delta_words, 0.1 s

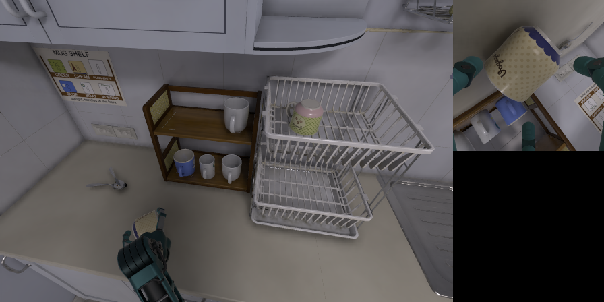R -250 641 337, -40 51 76, -48 -82 30, 114, tips 0 -65 152, 56 32 153, -56 33 153. Base. Head -1 41. Camera 725, 0 66 75, 100 0 0

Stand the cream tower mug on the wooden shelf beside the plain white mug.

R right 2 down 1 away 5 tipnear 12 cw 7 tipleft 18 open 1t500500500i500500500m500500500 B500500500
